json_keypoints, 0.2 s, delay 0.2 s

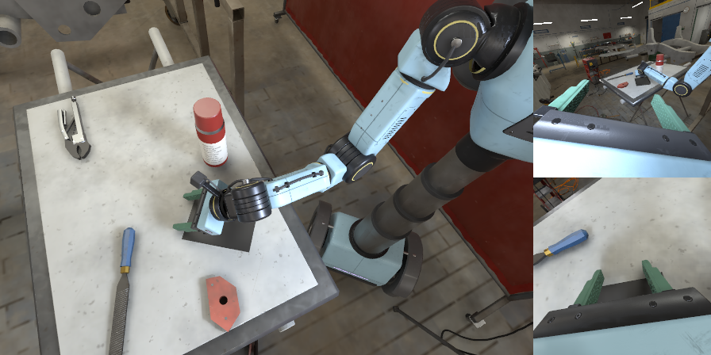R 385 -638 1049, 13 -76 -64, -99 -17 0, 68. L 398 93 1336, 19 -98 -7, -92 -15 -37, 110. Camera 577 -405 1714, -46 -11 -88, -33 94 6
{"right": {"points": [369.7, -546.7, 1125.7, 428.5, -630.4, 1049.1, 341.8, -645.2, 1049.2]}, "left": {"points": [376.0, 210.9, 1344.3, 338.8, 83.7, 1312.0, 458.1, 103.1, 1359.8]}}

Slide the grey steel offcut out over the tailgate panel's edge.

{"right": {"points": [360.9, -512.7, 1118.3, 428.7, -588.6, 1040.9, 344.4, -613.6, 1041.6]}, "left": {"points": [376.3, 210.6, 1344.0, 339.0, 83.4, 1311.7, 458.4, 102.8, 1359.5]}}
